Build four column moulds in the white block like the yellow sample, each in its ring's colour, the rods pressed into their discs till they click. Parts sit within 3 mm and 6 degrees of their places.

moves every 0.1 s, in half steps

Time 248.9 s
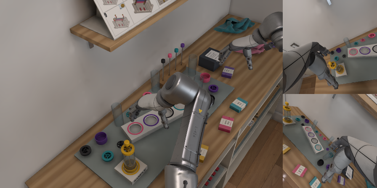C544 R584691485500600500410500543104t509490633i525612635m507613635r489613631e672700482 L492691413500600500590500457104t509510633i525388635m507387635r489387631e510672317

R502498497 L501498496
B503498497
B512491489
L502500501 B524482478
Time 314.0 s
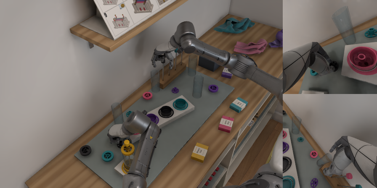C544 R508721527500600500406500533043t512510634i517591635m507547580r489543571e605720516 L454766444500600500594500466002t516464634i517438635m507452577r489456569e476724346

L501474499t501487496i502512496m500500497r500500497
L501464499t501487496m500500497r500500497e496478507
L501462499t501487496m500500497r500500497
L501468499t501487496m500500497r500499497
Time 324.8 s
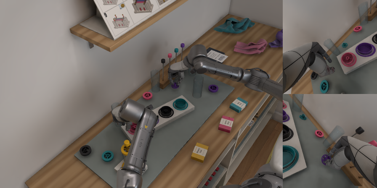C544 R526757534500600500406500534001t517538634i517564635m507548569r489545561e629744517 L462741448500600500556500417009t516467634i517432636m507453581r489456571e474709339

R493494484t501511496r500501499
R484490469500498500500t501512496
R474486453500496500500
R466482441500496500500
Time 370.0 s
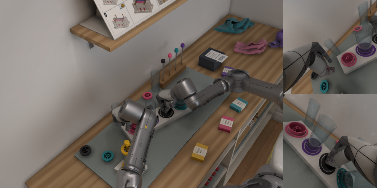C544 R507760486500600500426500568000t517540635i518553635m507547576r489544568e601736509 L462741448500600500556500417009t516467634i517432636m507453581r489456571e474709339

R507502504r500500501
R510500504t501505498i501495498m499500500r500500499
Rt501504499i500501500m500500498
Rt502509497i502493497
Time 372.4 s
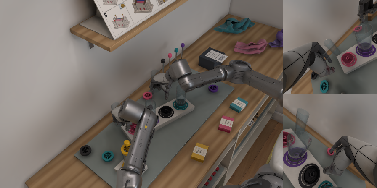C544 R502744501501600500421500561042t512511634i516591636m507547580r489543571e601725513 L462741448500600500556500417009t516467634i517432636m507453581r489456571e474709339

R496470556499486501500t500499500i500501500
R496468559501486501500
R496466562501484501500
R497468564500484500500t500501500i500499500
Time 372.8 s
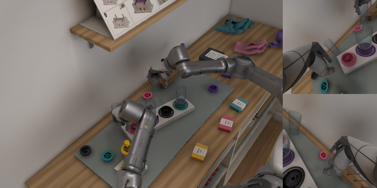C544 R500738514500600500414501552043t512510634i516591636m507547580r489543571e604720516 L462741448500600500556500417009t516467634i517432636m507453581r489456571e474709339

R497470564500484500500
R497470561501484501500
R497474558501486501500
R496478554500488503500
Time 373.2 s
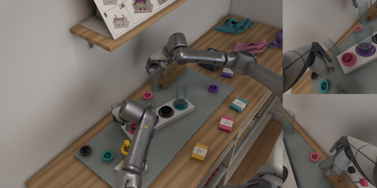C544 R499732528501600500409501542042t512511634i516591636m507547580r489543571e606714517 L462741448500600500556500417009t516467634i517432636m507453581r489456571e474709339

R498482547500490503500
R498488541501490501500
R499498534501492501500
R501506524500494500500
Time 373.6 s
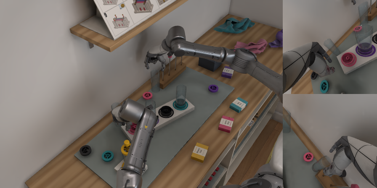C544 R498731536500600500406500535042t512511634i516591636m507547580r489543571e605711517 L462741448500600500556500417009t516467634i517432636m507453581r489456571e474709339

R501510513
R501510504
R503508500
R501504499
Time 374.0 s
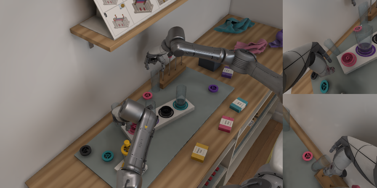C544 R498733537500600499406500534042t512511634i516591636m507547580r489543571e605712517 L462741448500600500556500417009t516467634i517432636m507453581r489456571e474709339

hold
hold
hold
R503512497t500501500i500498500
R503526497t501503500i500496500
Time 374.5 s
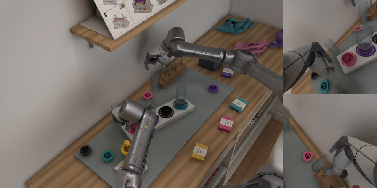C544 R498735537500600500406500534041t512511634i516590636m507547580r489543571e605713517 L462741448500600500556500417009t516467634i517432636m507453581r489456571e474709339

R501530499
R503524500t501503500i500496500
R504516499t500503500i500495499
R504508499i500495499
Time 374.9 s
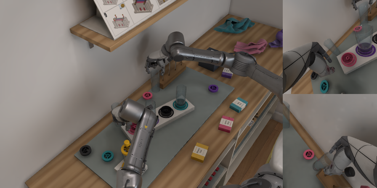C544 R498740537500600499406500534035t513515634i516585636m507547580r489543571e606717517 L462741448500600500556500417009t516467634i517432636m507453581r489456571e474709339

R501502499t500502500i500495500
Rt500502500i500496500
Rt500503500i500496500
Rt501503500i500495500
Ri500497500
R503496497t500509499i501492499m500500497r500500498
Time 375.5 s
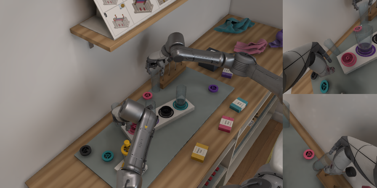C544 R498741537500600499406500534030t513517634i516579636m507547580r489543571e606717517 L462741448500600500556500417009t516467634i517432636m507453581r489456571e474709339

R503486497t501515498i502486497r500500497
R503472500t501515498i502485497m500500496r500500497e494478500
R503458500t501517497i502483496m500500497r500500497
R503452500t501517498m500500497r500500497
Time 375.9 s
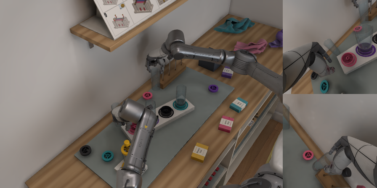C544 R498736537500600500406500534028t513518634i517578635m507547576r489543568e606713518 L462741448500600500556500417009t516467634i517432636m507453581r489456571e474709339

R503458497t501517498m500500497r500500497
R501468499t501517498m500500497r500501497
R501482499t501517497m500500497r500501497
Rt501517497m500500497r500501497
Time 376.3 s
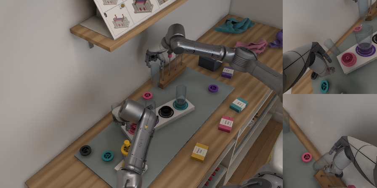C544 R498729537500600499406500534028t513518634i517578635m507547572r489544563e605709517 L462741448500600500556500417009t516467634i517432636m507453581r489456571e474709339

R503498497t501517497m500500497
Rt501517497m500501497r500501498
R503496494t501516497
R506494480t501516497r500502499
